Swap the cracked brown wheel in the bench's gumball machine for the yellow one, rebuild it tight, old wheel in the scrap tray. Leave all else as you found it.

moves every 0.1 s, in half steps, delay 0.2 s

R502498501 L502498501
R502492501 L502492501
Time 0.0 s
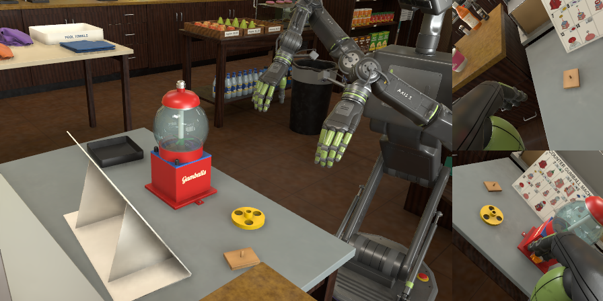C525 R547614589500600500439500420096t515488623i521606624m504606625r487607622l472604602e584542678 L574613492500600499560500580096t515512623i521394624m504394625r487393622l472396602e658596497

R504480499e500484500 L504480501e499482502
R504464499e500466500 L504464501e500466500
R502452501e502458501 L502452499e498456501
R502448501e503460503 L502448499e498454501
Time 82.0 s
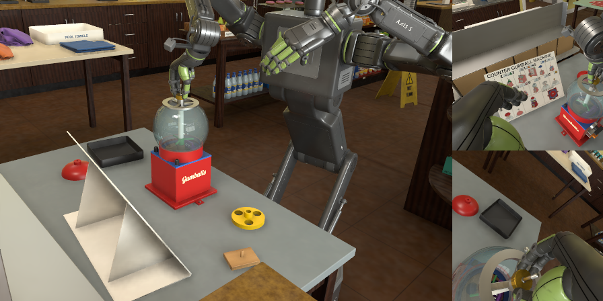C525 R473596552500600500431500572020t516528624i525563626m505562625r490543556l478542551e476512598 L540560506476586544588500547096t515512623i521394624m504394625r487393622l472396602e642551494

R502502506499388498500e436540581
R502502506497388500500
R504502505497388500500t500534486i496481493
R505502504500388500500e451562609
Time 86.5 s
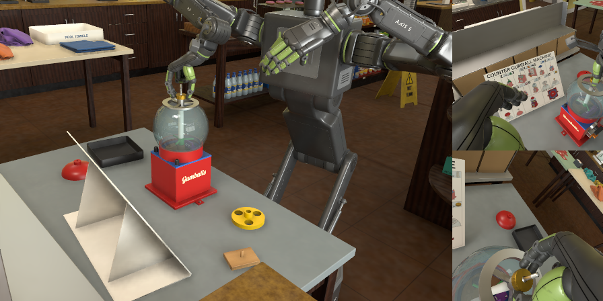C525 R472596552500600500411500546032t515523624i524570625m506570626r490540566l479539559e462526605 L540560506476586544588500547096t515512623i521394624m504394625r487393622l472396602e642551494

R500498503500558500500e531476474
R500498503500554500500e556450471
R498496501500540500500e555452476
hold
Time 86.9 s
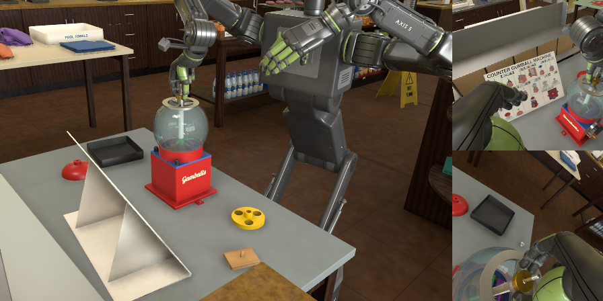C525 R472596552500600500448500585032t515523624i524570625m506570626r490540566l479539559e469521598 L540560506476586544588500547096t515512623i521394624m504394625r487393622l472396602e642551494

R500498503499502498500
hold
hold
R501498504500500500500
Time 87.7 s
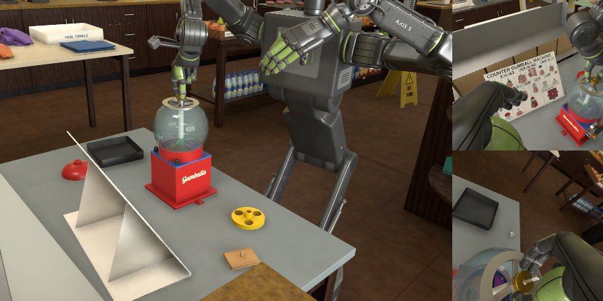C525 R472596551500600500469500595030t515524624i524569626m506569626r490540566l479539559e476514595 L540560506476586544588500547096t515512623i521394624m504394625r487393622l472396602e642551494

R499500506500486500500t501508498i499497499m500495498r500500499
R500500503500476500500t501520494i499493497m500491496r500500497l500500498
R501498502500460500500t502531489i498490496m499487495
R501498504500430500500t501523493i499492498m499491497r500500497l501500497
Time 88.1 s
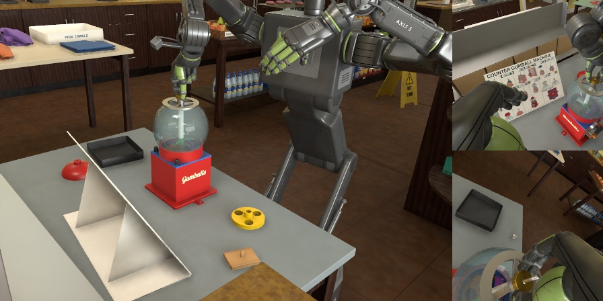C525 R472596552500600500462500593024t515525625i524563626m506565626r490540566l479539559e476514595 L540560506476586544588500547096t515512623i521394624m504394625r487393622l472396602e642551494

R502498506500402500500t500521493m500490496r500500497e471500544
R502500506499390498500t500524492i498490497m500489496l501501498e450516560
R500500507499388498500t500526491i498488496m500487495r500500497l500500498e438532571
R502500506498388501500t500528489i498487495m499486494l500500498
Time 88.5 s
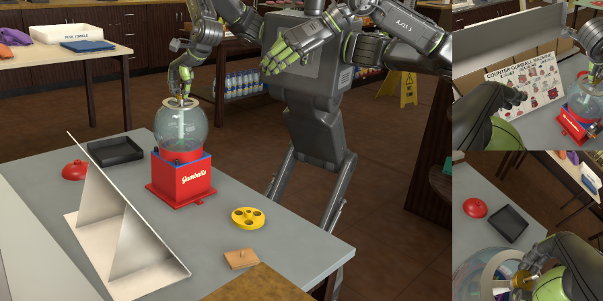C525 R473596551500600500423499563022t517528624i524564625m506565625r490540563l479539556e474513601 L540560506476586544588500547096t515512623i521394624m504394625r487393622l472396602e642551494

R504500505499388498500r500501497l500500498e442544593
R505500506499388498500r500501497l500501498
R502500506497388500500t499527490l500501498
R504500505497392500500
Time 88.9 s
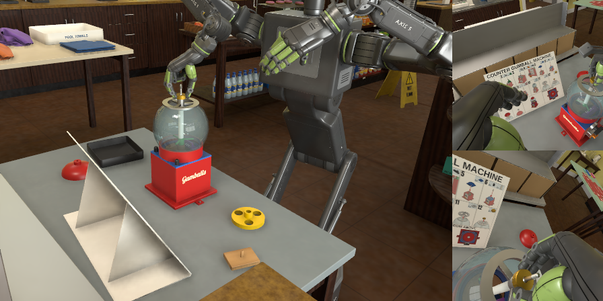C525 R472596551500600500401500485021t517529624i524564625m505565625r490540560l479540554e461519618 L540560506476586544588500547096t515512623i521394624m504394625r487393622l472396602e642551494

R504500505497396500500i498486495r500501498l500501498e480552597
R504498505497406500500
R502498503497416500500
R501498502497420500500i497486496m500484494r499502499
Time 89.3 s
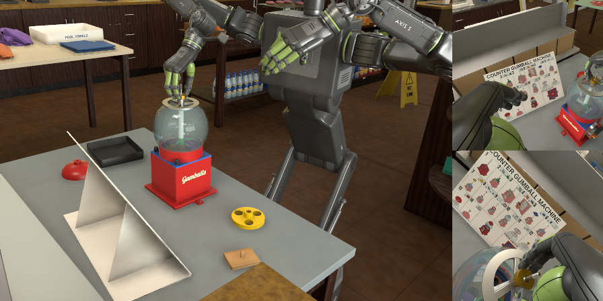C525 R472596551500600500442500419021t515530624i524565625m505566625r490541557l478541552e454531641 L540560506476586544588500547096t515512623i521394624m504394625r487393622l472396602e642551494

R501498502497424500500e491544524
R500498500497426500500e487554510
R497498500498426501500e485556494
R497498500500420503500e485552476
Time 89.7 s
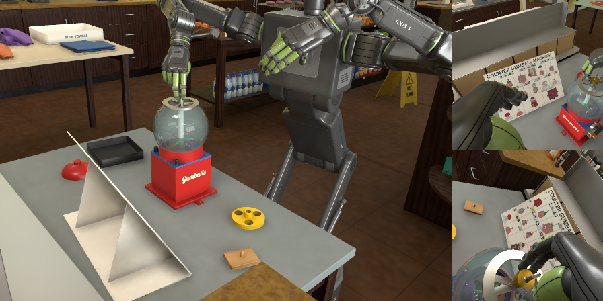C525 R472596552499600500492500400021t513529624i524564625m505566626r490542556l478541551e452540650 L540560506476587544588500547096t515512623i521394624m504394625r487393622l472396602e642551494

R497498500500414503500e485550464
R497500500500406503500
R497500500500396503500
R499498498500420500500
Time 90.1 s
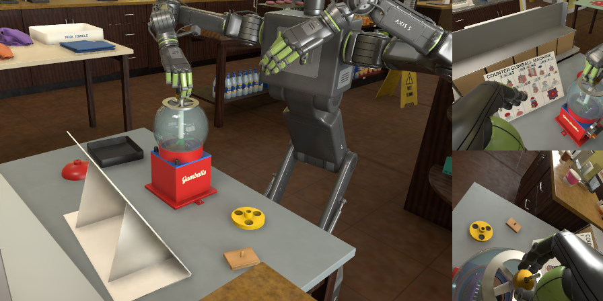C525 R473596552500600500549500413021t514529624i524564625m505565626r489543556l478541551e449551646 L540560506476587544588500547096t515512623i521394624m504394625r487393622l472396602e642551494

R499498498500462500500
hold
hold
Rt501526490i498487495m500487494
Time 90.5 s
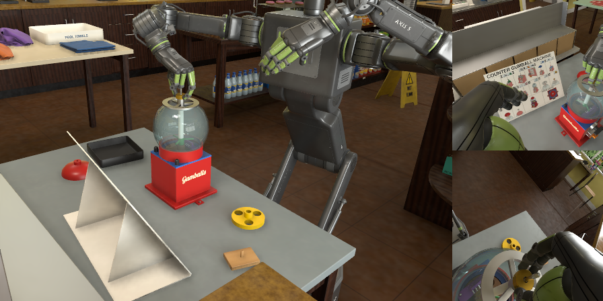C525 R472596552501600500591499457021t515529624i524564625m505565626r489543556l478541551e448554634 L540560506476587544588500547096t515512623i521394624m504394625r487393622l472396602e642551494

R500500500501504502500t500513496i499494498m500493497
R500500500501510502500t500499500i500501500m500501500
R500498500501522502500t500498500i500503500m500502500
R500498500501536502500t500496500i500505500m500504500
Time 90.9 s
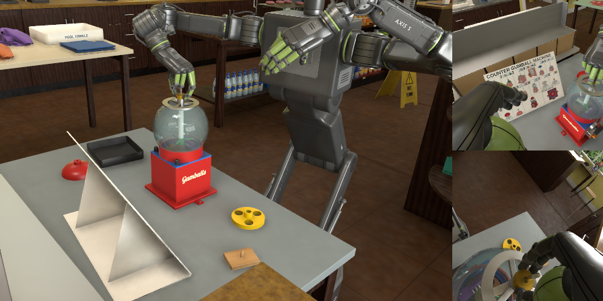C525 R472596552501600499591499458021t515528624i524564625m505565626r489543556l478541551e448554634 L540560506476587544588500547096t515512623i521394624m504394625r487393622l472396602e642551494

R501500502501564502500m500504500
R502498503500590500500e508486567
R504496505499594498500r500499502l500499501
R505496504499588498500m501500500r500498506l501498505
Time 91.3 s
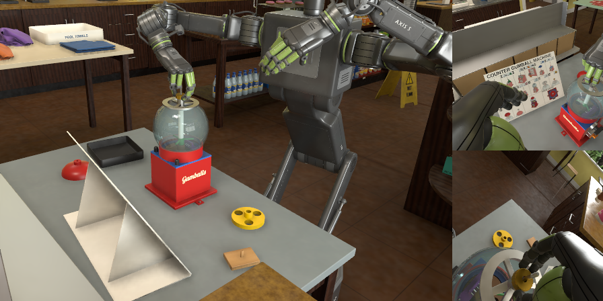C525 R472596551500600500580500440028t515525624i524568625m505568626r489543556l478541551e448554641 L540560506476586544588500547096t515512623i521394624m504394625r487393622l472396602e642551494

R506498501500584500500r500499504l501499504
R504498499502582499500r501497505l501498504e502482503
R503498500502582499500r501498504l500499504
R501498502502584499500e500470470
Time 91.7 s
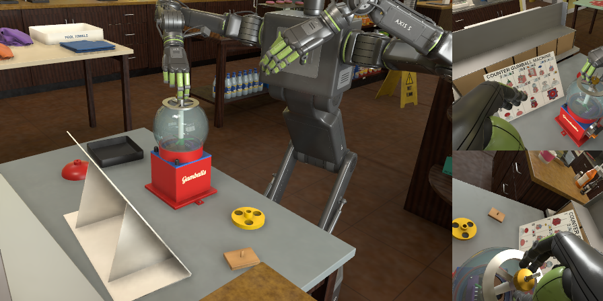C525 R472596552499600500516500401031t515524624i524569625m506570626r490541560l478540554e450551650 L540559507476587544588500547096t515512623i521394624m504394625r487393622l472396602e642551494

R501500502502590499500r500500502l500501503
R501498502502596499500r500500502l501500502
R500498500501602502500e505458404
R500500500503610500500r499501501
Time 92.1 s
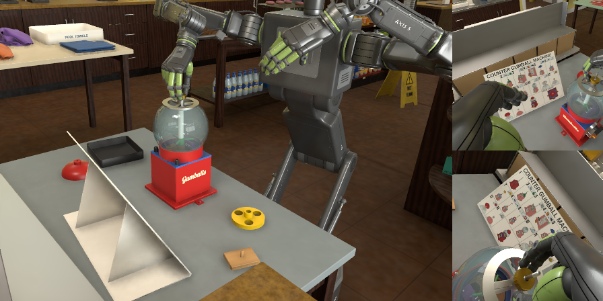C525 R472596552500600500453500412031t515524624i524569625m506570626r491539564l478539558e450545644 L540560506477587544588500547096t515512623i521394624m504394625r487393622l472396602e642551494

R498498501503614500500i499500500
R501498502503614500500e532456389
R501498502503614500500r500500501e550432400
R500496503503614500500e556432415
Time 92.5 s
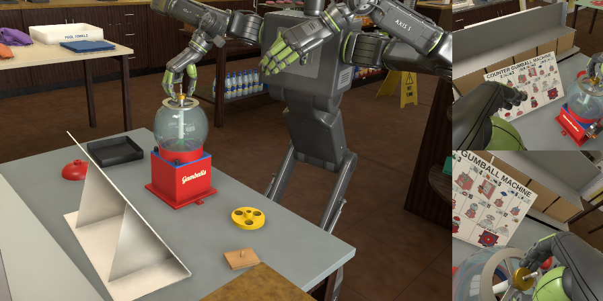C525 R472596552500600499408500462031t515524624i524569625m506570626r490540565l479539560e452538623 L540560506476587544588500547096t515512623i521394624m504394625r487393622l472396602e642551494

R500496503502614499500e555452426
R500496503500608500500e547466442
R498498501500586500500e533482460
R498498501500566500500
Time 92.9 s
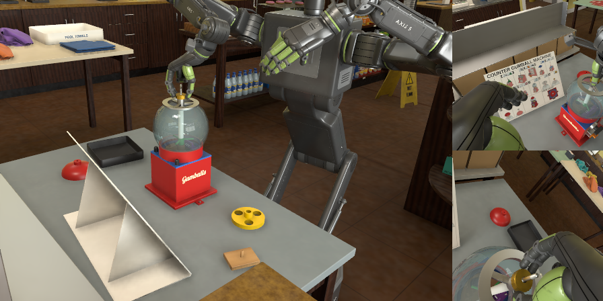C525 R472596552500600500415500553031t515524624i523570625m506570626r490540566l479539560e463525604 L540560506476587544588500547096t515512623i521394624m504394625r487393622l472396602e642551494

R500498503500556500500e538468474
R498498504500550500500e564440469
R498494501498530501500e547456480
hold
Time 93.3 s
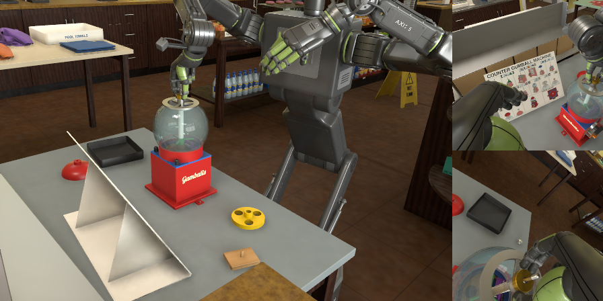C525 R472596552500600500456500590031t515524624i523570625m506570626r490540566l479539560e470520597 L540560506476587544588500547096t515512623i521394624m504394625r487393622l472396602e642551494

hold
R498500504499500498500
Rt500506500i500496500m500494499
R501498504500498500500t500510500
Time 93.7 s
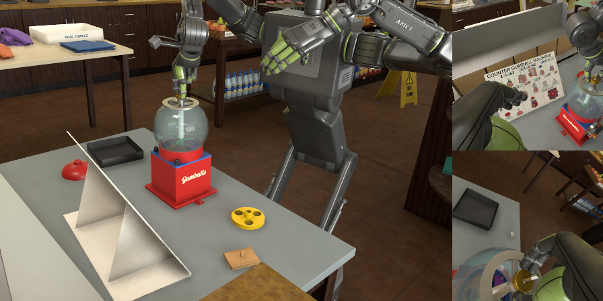C525 R473596551499600500469500595031t515524624i523570625m506570626r490540566l479539560e476514595 L540560506476586544588500547096t515512623i521394624m504394625r487393622l472396602e642551494

R502498503500496500500t500501500i500496500m500494500
R501498504500492500500t500498500i500496500m501500500
R501500504500486500500i500495500m500500499
R500500503500476500500m500500499
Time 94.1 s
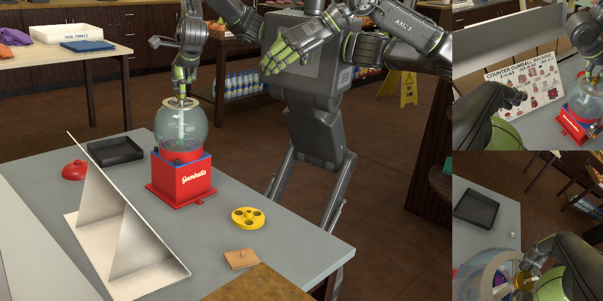C525 R472596551500600499468500595025t515526625i523566625m506566626r490540566l479539560e476514595 L540560506476586544588500547096t515512623i521394624m504394625r487393622l472396602e642551494

R500498503500462500500t501512497i500496498m499494498r500501499l500501499
R501498502500432500500t502521494i499493497m499490497r500500497l500500497
R502500503500404500500t501515496i499496498m500493498l501500497e476500541
R504498505500392500500t500516496i499494498m500493498r500500497l501500497e452516559
